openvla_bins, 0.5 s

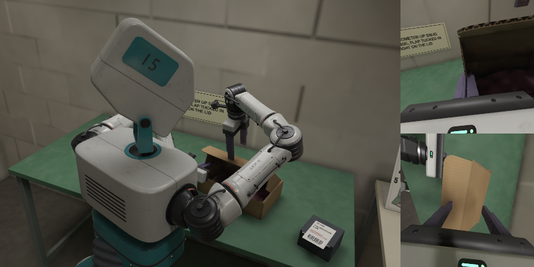R 147 61 1304, 9 77 63, 55 -56 61, 90. L 46 134 1454, 54 -13 83, 82 30 -49, 2. Camera 901, 5 -88 -47

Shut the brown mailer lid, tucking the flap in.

130 148 144 128 128 128 180 128 128 128 128 128 128 0
